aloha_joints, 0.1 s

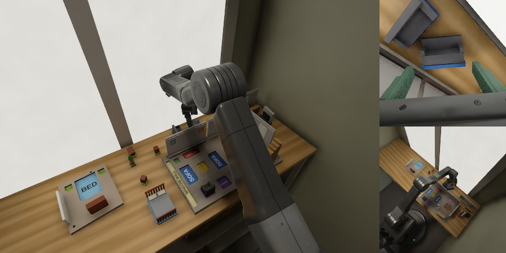R joints 7 63 46 -7 76 -49, 711 -172 83, -11 -10 -99, 70 -72 0, 93. Torso joints 445. Base. Camera 123 221 731, 60 -38 -70, -55 -84 -2
[0.123, 1.105, 0.802, -0.120, 1.334, -0.859, 0.84, 0.445, 0.000, 0.000, 0.000]

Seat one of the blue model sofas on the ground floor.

[0.123, 1.117, 0.809, -0.121, 1.316, -0.858, 0.84, 0.445, 0.000, 0.000, 0.000]
